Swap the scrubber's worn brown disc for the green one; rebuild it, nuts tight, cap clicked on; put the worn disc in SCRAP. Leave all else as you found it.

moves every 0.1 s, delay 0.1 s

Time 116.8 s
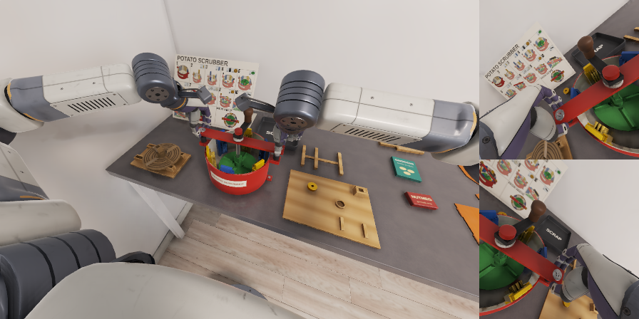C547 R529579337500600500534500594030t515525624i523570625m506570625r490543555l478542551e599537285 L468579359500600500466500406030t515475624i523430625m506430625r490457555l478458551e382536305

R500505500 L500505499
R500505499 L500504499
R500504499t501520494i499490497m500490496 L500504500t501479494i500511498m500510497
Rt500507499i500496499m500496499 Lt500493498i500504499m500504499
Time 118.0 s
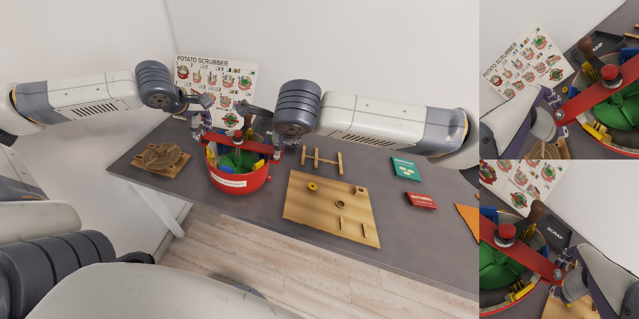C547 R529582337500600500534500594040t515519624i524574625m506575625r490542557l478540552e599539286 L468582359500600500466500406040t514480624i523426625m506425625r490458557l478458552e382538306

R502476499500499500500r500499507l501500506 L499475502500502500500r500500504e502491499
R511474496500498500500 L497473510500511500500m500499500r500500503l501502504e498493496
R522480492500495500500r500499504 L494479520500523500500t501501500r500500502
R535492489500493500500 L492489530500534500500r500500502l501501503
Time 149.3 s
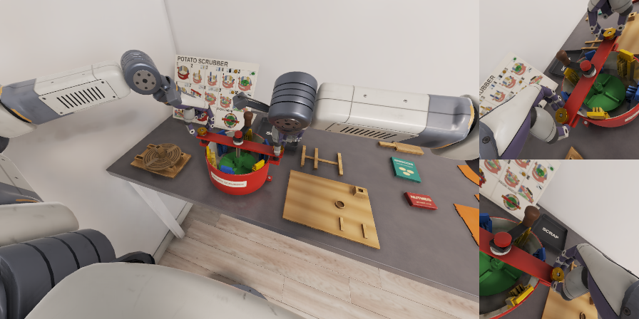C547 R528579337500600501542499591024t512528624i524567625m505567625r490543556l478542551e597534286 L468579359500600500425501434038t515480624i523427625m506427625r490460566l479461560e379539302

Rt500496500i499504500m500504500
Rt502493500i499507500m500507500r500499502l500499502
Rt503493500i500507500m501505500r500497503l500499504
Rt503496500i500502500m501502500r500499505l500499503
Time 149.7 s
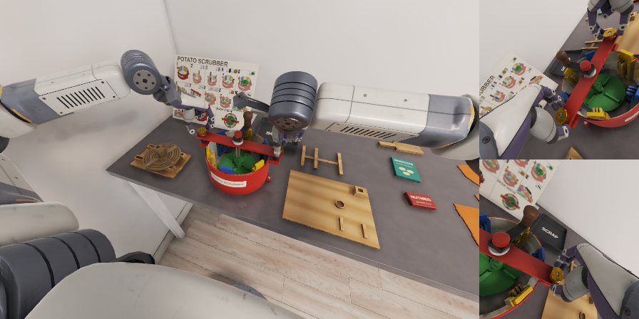C547 R528579337500600501542499591035t513522624i523572625m505572625r490542557l478541552e597534286 L468579359500600500425500434038t515480624i523427625m506427625r490460566l479461560e379539302

Rt502500500r500499503l501499505
R500492500t501496500i500504500m500505500r500501505 L500494500t500504500i500496500m500495500
R500479500r500499505l501499504 L499482500
R495468506500494500500l500500502 L492476500500492500500
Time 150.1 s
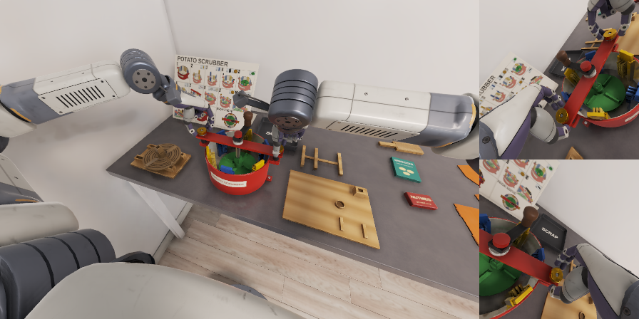C547 R528577337500600501542499591042t515518624i523575625m506576625r490541562l479540558e597533286 L468577359500600500425500434041t515481624i523425625m506425625r490460566l479461560e379539302

R488465515499485500500r500500502l500500501e495484498 L481479500500479500500
R479470528499473500500r500500501l500500501e492491502 L470488500500466500500
R471478539500462500500e489502507 L463495501500457500500
R466486546500455500500e484512512 L459500502500453500500
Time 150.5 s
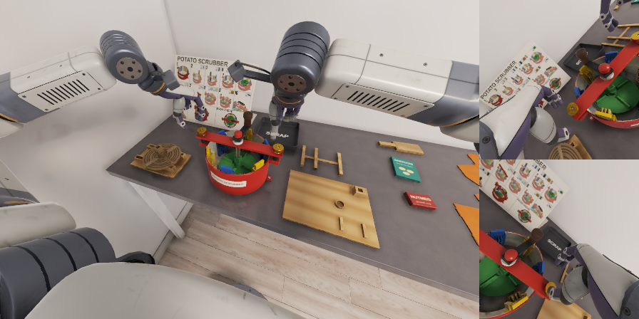C547 R523565345500600500519500598048t515515624i523578625m506578625r490541565l479539559e595528286 L460570359501600500448501414046t515483624i523423625m506422625r490460566l479461560e377539299

R465489549500453500500e476515516 L458501502500451501500
R469494544500457501500e473517517 L458501502500451501500
R475501534501466501500 L458501502499451501500
R484512522501478501500 L459503501499451500500
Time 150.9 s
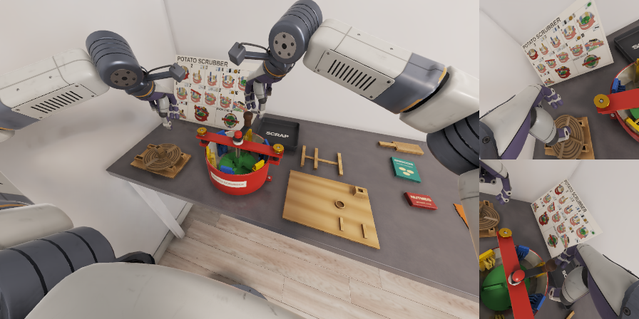C547 R511561362500600499461501592048t515515624i523578625m506578625r490540566l479539560e586533291 L444570360500600501511500401046t515483624i523423625m506422625r490460566l479461560e375541296

R493523510 L463505501499451501500
R504524499501503501500 L468510500500455501500
R516516489501517500500 L473516501500462501500
R522505480500527500500 L478523500499474501500e502501503
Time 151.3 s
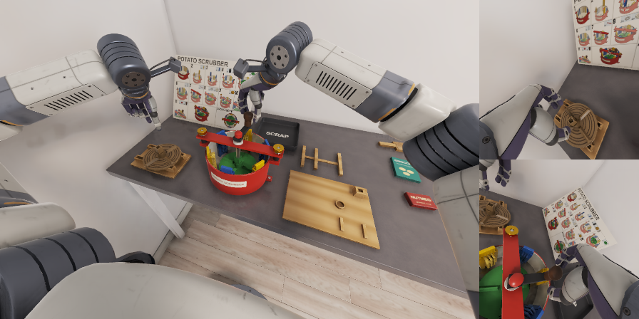C547 R510569364500600500457500590048t515515624i523578625m506578625r490540566l479539560e585539293 L428574360501600501572500430046t515483624i523423625m506422625r490460566l479461560e376540299

R522500472500533500500e520484488 L484529500499487501500e498505498
R518500468500534500500e514481489 L489532499e496508495
R513500465500535500500 L495532500
R506500463500534500500 L498525500
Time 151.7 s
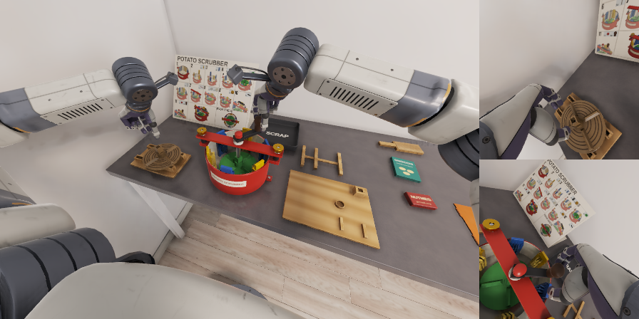C547 R517569354500600500494500600048t515515624i524579625m506578625r490540566l479539560e591534289 L424584361500600500579500439046t515483624i523423625m506422625r490460566l479461560e376541298

R500500462499531500500 L500513500
R495498468499523499500
R494496478499514499500 L500500500
R497488490499507500500
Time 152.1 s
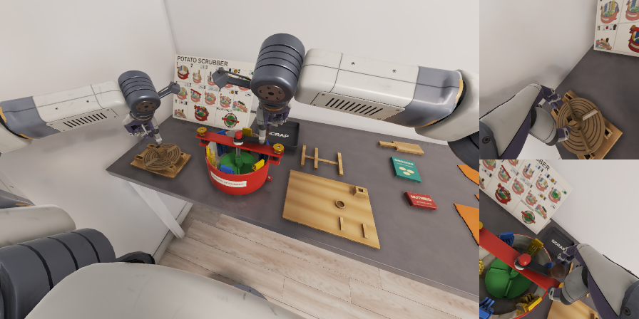C547 R517568341500600501531499595048t515515624i524579625m506578625r490540566l479539560e589529289 L424588361500600500579500439046t515483624i523423625m506422625r490460566l479461560e375543298

R504478500499502500500
R516473501
R530478493e524491485
R544484483e539493476
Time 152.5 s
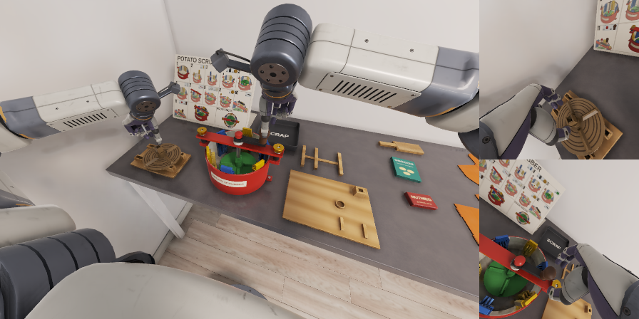C547 R520560340500600500534500594048t515515624i524578625m506578625r490540566l479539560e588525288 L424589361500600500579500439046t515483624i523423625m506422625r490460566l479461560e375543297

R555488476
R560489474
R561489474
R554490476
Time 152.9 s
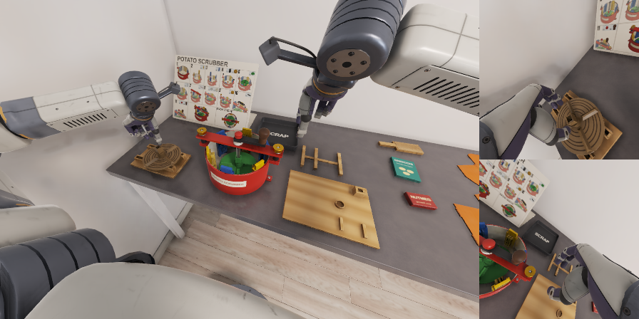C547 R541556331500600500534500594048t515515624i524578625m506578625r490540566l479539560e605525277 L424589361500600500579500439046t515483624i523423625m506422625r490460566l479461560e375543298

R542492480
R527495487
R512498495
R503500499
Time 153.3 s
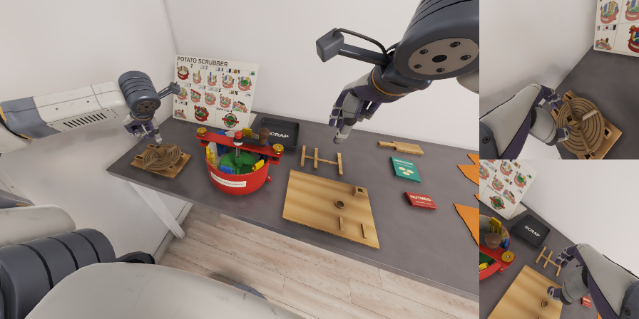C547 R556553324500600500534500594048t515515624i524578625m506578625r490540566l479539560e618527264 L424589361500600500579500439046t515483624i523423625m506422625r490460566l479461560e375543298

hold
hold
L500513499t500495500i500505500m500505500
L500526499
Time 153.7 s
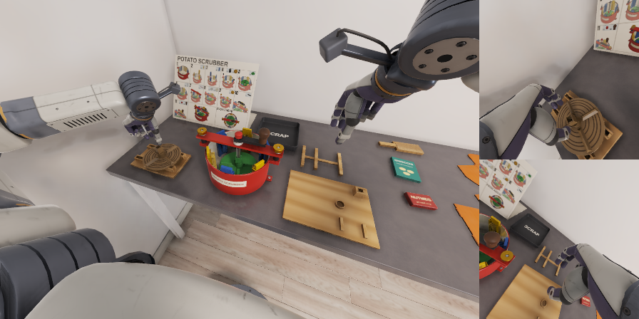C547 R556553323500600500534500594048t515515624i524578625m506578625r490540566l479539560e619528263 L424589361500600500579500439046t515483624i523423625m506423625r490460566l479461560e375543298

R500500501 L500531499i500505500m500505500
L500525500t500497500i500505500m500505500
L500514500t500497500
hold
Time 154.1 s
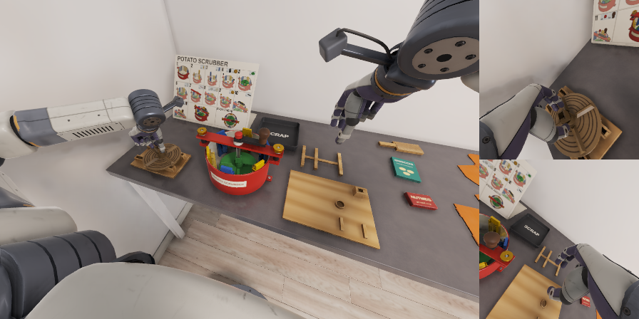C547 R556553324500600500534500594048t515515624i524578625m506578625r490540566l479539560e619528263 L424599360500600500579500439034t515478624i523430625m506429625r490460566l479461560e375545298

Lt500497500
Li500502500m500502500l500500499
Lt499498500i500504500m501504500l500501500
Lt499490500i500510500m501510500
Lt500490500i500505500m500505500
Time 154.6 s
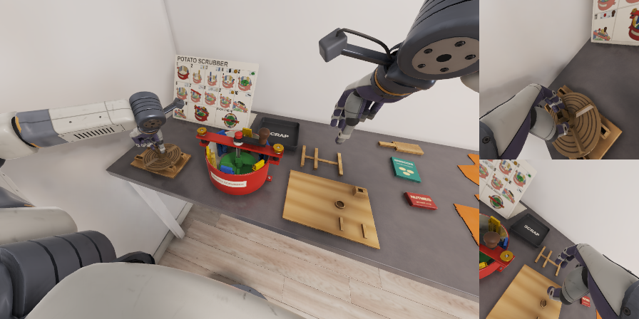C547 R556553324500600500534500594048t515515624i524578625m506578625r490540566l479539560e619528263 L424600360500600500579500439023t515473624i523436626m507435625r490460566l479461560e375545298

Lt500494500i500505500m500505500
Lt501499499i500502499m500502499
Lt501494498i500505498m500505498r500499498l500499498
Lt501488496i499507497m499506497r500500497l501500497
L500498500t501486496m499506497l501500497
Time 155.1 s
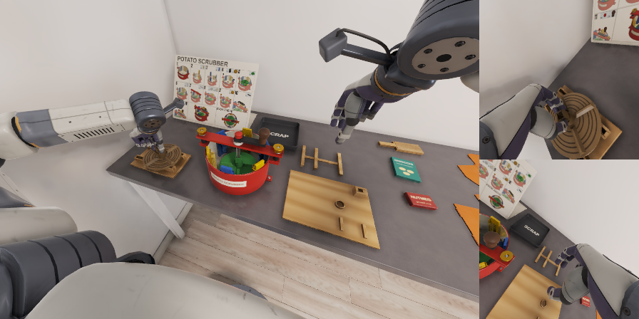C547 R556553324500600500534500594048t515515624i524578625m506578625r490540566l479539560e619528263 L424600360500600500579500439017t515470624i524439625m507439625r490460565l479461559e375545298

L500489500t501486496i499507498m499506498r500500497l501500497
L500478500r500500497
L501465500m500506498l500500498
L501455500r499500497l500500498
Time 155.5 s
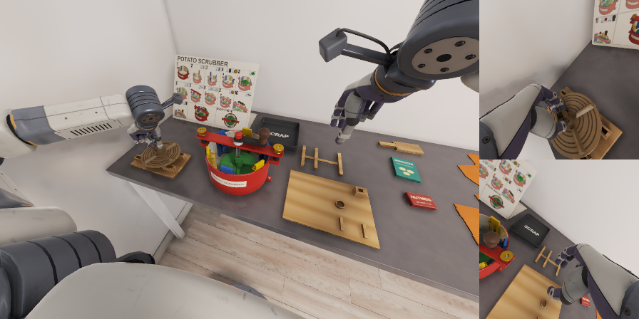C547 R556553324500600500534500594048t515515624i524578625m506578625r490540566l479539560e619528263 L424595360500600500579500439016t515470624i524439625m506439625r491460561l480461555e375545297

L501449500
L500448500r500499497l500499498
L500449500e504484503
L500453500e504484503
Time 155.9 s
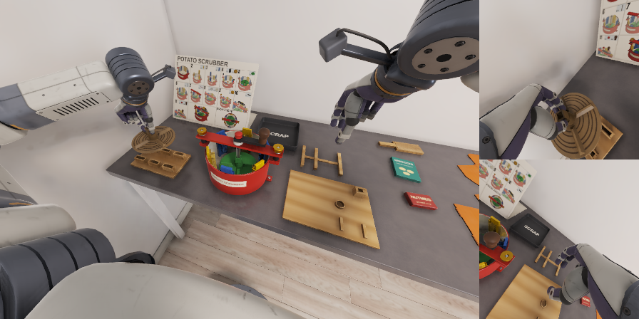C547 R556553324500600500534500594048t515515624i524578625m506578625r490540566l479539560e619528263 L424575360500600500579500439016t515470624i524440625m506439625r490460558l479460553e376542298

L500461500r499499499l500499499e504484502
Re500496498 L500472500e503487501
L500484500e502490500
Lr500499499l500499499
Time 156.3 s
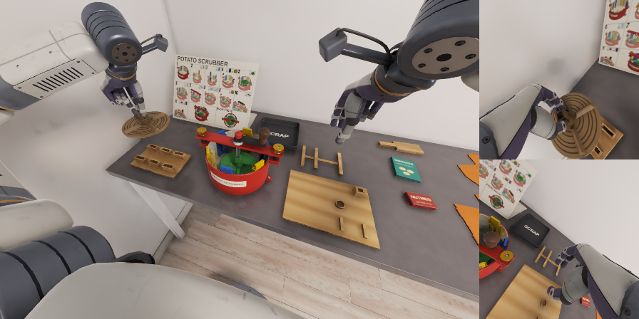C547 R556553324500600500534500594048t515515624i524578625m506578625r490540566l479539560e619527263 L424561360500600500579500439016t515470624i524440625m506439625r490459557l478459552e377535299

L500499500
hold
hold
B500500495
B500500481
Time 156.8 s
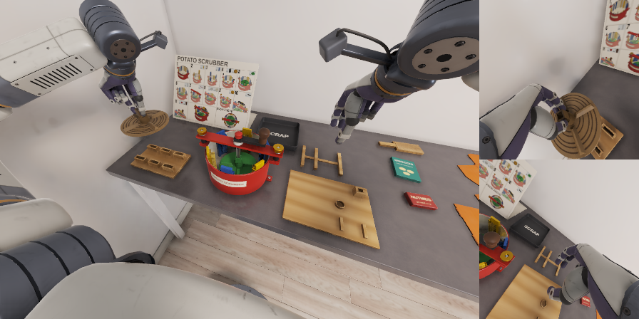C547 R556553324500600500534500594048t515515624i524578625m506578625r490540566l479539560e619527263 L424561360500600500579500439016t515470624i524440625m506439625r490458556l478458551e378534299

B500500463
B500500449
B500500443
B500500448
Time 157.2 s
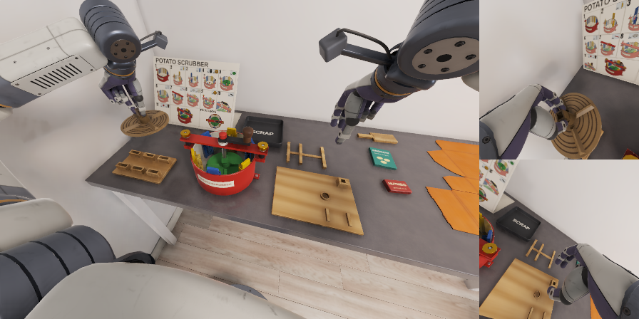C547 R556553324500600500534500594048t515515624i524578625m506578625r490540566l479539560e619527262 L424561360500600500579500439016t515470624i524440625m506439625r490458556l478458551e378534299

B500500462
B500500481
hold
L498500500
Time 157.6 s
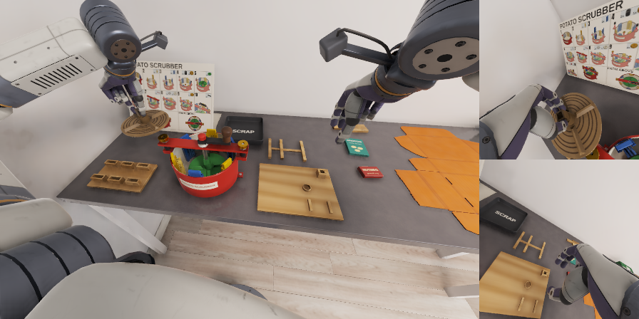C547 R556553324500600500534500594048t515515624i524578625m506578625r490540566l479539560e619527263 L424561360500600500579500439016t515470624i524440625m506439625r490458556l478458551e377534299

hold
hold
hold
L513499505
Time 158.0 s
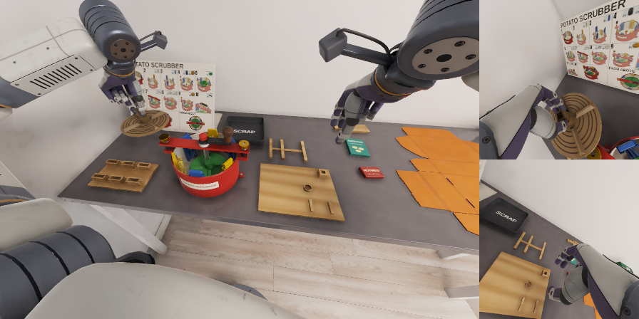C547 R556553324500600500534500594048t515515624i524578625m506578625r490540566l479539560e619527263 L424561360500600500579500439016t515470624i524440625m506439625r490458556l478458551e378534299

L527499510
L545498517
L556498521
L564498523e549462533
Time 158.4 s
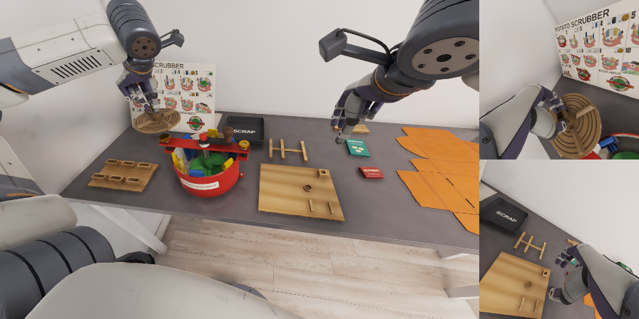C547 R556553324500600500534500594048t515515624i524578625m506578625r490540566l479539560e619527263 L438560366500600500579500439016t515470624i524440625m506439625r490458556l478458551e388526309

L565498523e555462530
L565497523e559468529
L564497523e560480528
L564499524e562487526
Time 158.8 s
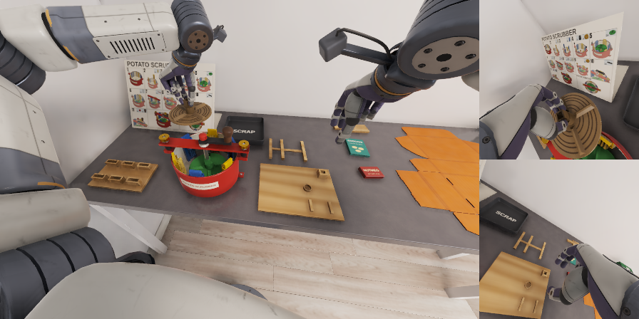C547 R556553324500600500534500594048t515515624i524578625m506578625r490540566l479539560e619527263 L461560374499600500579500439016t515470624i524440625m506439625r490458556l478458551e405515318

L564500526e563493523
L559503528500503500500e559499519
L554508532500509500500e552506516
L545515539501523499500e535511513
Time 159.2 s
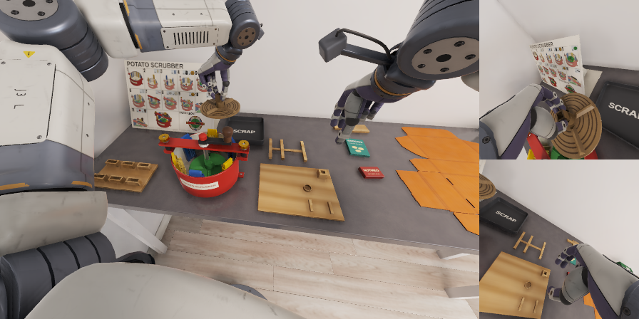C547 R556553324500600500534500594048t515515624i524578625m506578625r490540566l479539560e619527263 L485561384499600499578500437016t515470624i524440625m506439625r490458556l478458551e429512327

L538521545501536499500e516520512
L530527550501545499500
L526531551501546499500
L521535547501542499500
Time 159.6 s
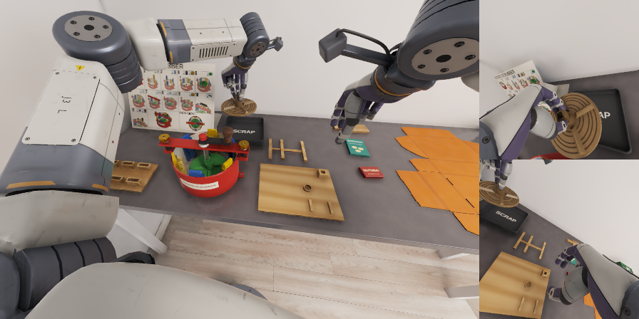C547 R556553324500600500534500594048t515515624i524578625m506578625r490540566l479539560e619527263 L500570401500600499540499408016t515470624i524440625m506439625r490458556l478458551e440519332

L517538539502535499500
L511539529502522500500
L506539521e510523506
L502537514501503500500e510518505
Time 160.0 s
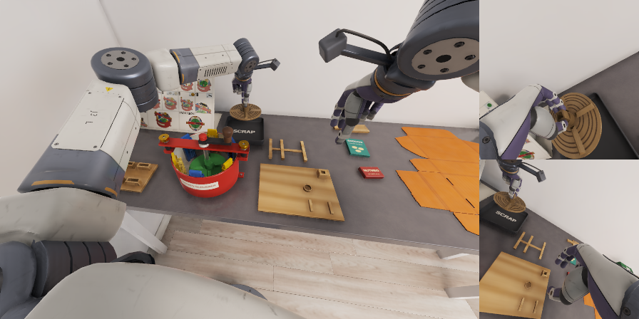C547 R556553324500600500534500594048t515515624i524578625m506578625r490540566l479539560e619527262 L507586416500600499501499400016t515470624i524440625m506439625r490458556l478458551e444534337

L500531509
L500518505
hold
hold
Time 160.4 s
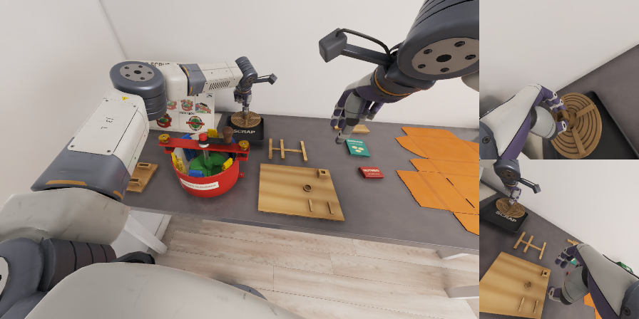C547 R556553324500600500534500594048t515515624i524578625m506578625r490540566l479539560e619527262 L507595419500600500500500400016t515470624i524440625m506439625r490458556l478458551e446538338

hold
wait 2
L499500500
L499499500
hold
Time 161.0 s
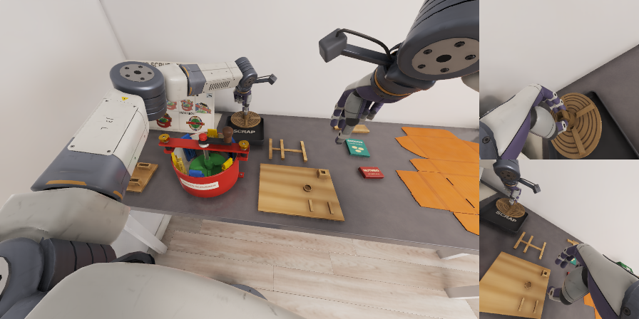C547 R556553324500600500534500594048t515515624i524578625m506578625r490540566l479539560e619527263 L507595419500600500500500400016t515470624i524440625m506439625r490458556l478458551e445538338

hold
hold
L497502489
L495505478
L493509473
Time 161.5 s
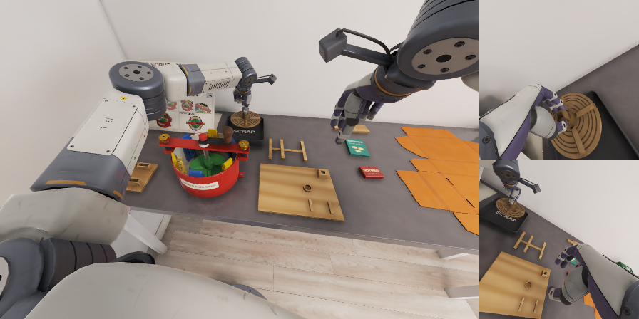C547 R556553324500600500534500594048t515515624i524578625m506578625r490540566l479539560e619527262 L507595418500600500500500400016t515470624i524440625m506439625r490458556l478458551e444537338

L494511476
L496517485e489502499
L499522493e497504500
L500521499
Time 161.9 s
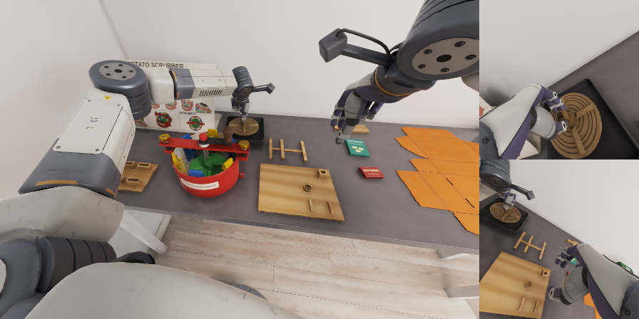C547 R556553324500600500534500594048t515515624i524578625m506578625r490540566l479539560e619527263 L505600409500600500500500400016t515470624i524440625m506439625r490458556l478458551e437537337

L501515500
L500507500t502486496i498507498r500499499
L500503499
hold
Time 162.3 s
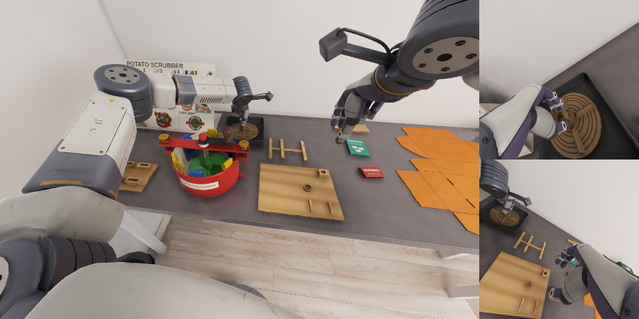C547 R556553324500600500534500594048t515515624i524578625m506578625r490540566l479539560e619527262 L504606408500600500500500400016t515470624i524440625m506439625r490458556l478458551e437539337

L500500500
hold
Lt501493498i500503499m500503499
L500500500t499500500i501500500m500500501
Lt500502500i500498500m500498500
Lt500504500i499496500m500496500
Lt500508500i500490500m500490499r500501502l500501501
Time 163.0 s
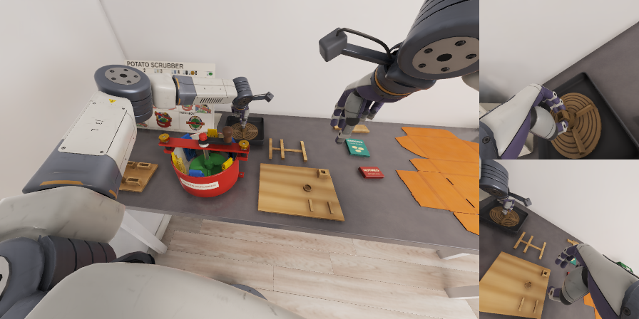C547 R556553324500600500534500594048t515515624i524578625m506578625r490540566l479539560e619527263 L504606409500600500500500400020t515472624i523437625m506437625r490457556l478458551e437539337

Lr500502506l500500503
Lt500503500m500494500r500502506l500501503
Lr500503504l501502506
L500493500t501510500i500490500m500490500r500500504
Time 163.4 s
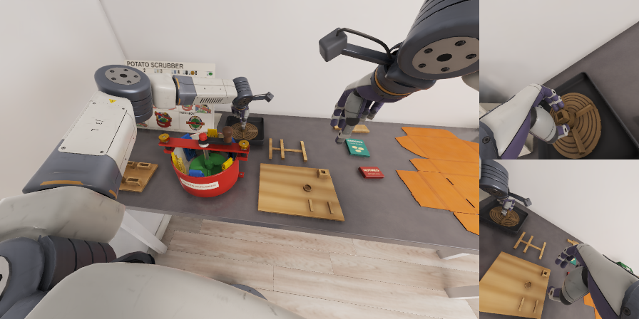C547 R556553324500600500534500594048t515515624i524578625m506578625r490540566l479539560e619527263 L504606408500600500500500400035t514478624i524429625m506428625r490460561l478459554e437539337

L500481500t500518500i500482500m500482500l500500503
L500466498r500499503l500500502
L500455493r500500502
L499450486e491474493
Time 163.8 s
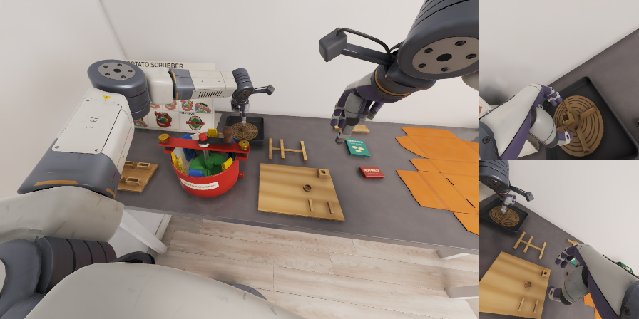C547 R556553324500600500534500594048t515515624i524578625m506578625r490540566l479539560e619527262 L504598408500600500500500400067t514494624i524412626m507412625r490460565l478460558e436537337

L498451478e488472491
L498454471e485474490
L498458465e483477489
L498459461e484477488
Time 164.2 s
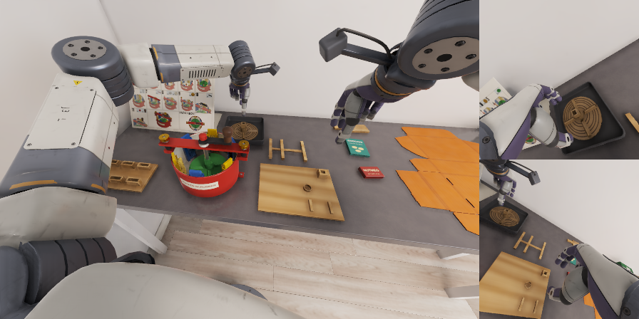C547 R556553324500600500534500594048t515515624i524578625m506578625r490540566l479539560e619527263 L504579399500600500500500400070t514496624i524411625m507411625r490460566l478461559e431527334

L498460460e485478487
L499463464e488481489
L499471471e492485491
L499481481
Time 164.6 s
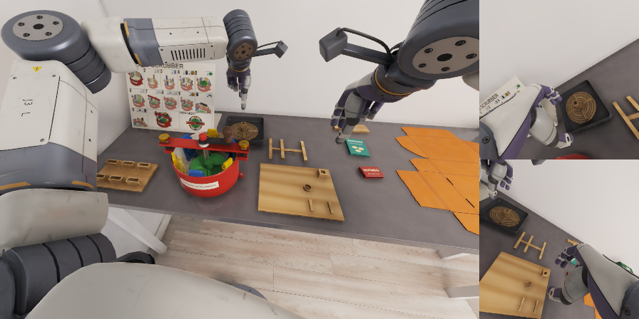C547 R556553324500600500534500594048t515515624i524578625m506578625r490540566l479539560e619527263 L503564384500600501500501400070t514496624i524411625m507411625r490460566l478461559e425519329

L499491492
hold
hold
hold
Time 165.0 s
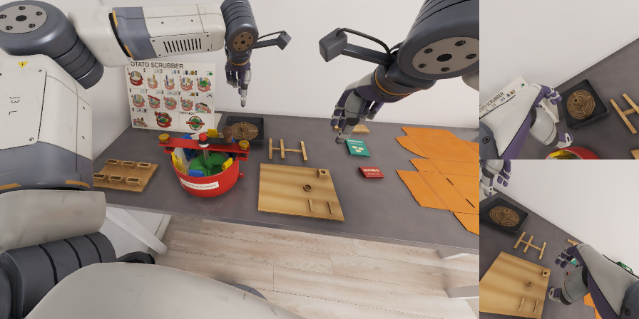C547 R556553324500600500534500594048t515515624i524578625m506578625r490540566l479539560e619527262 L503560381500600500500500400070t514496624i524411625m507411625r490460566l478461559e424516327

hold
hold
hold
hold
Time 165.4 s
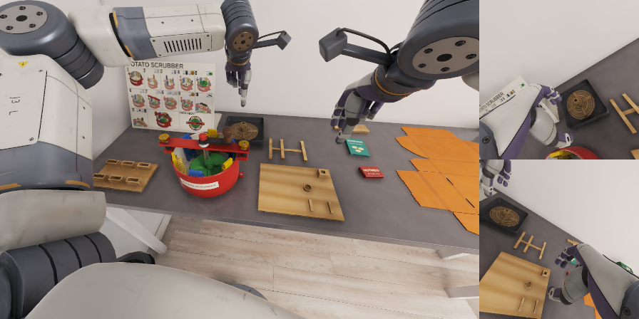C547 R556553324500600500534500594048t515515624i524578625m506578625r490540566l479539560e619527263 L503560381500600500500500400070t514496624i524411625m507411625r490460566l478461559e424516327

hold
hold
hold
hold
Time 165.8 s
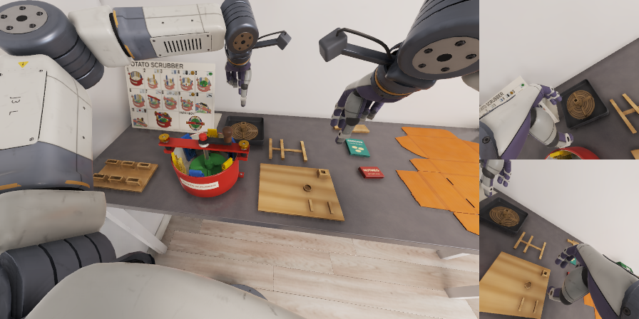C547 R556553324500600500534500594048t515515624i524578625m506578625r490540566l479539560e619527263 L503560381500600500500500400070t514496624i524411625m507411625r490460566l478461559e424516327

done
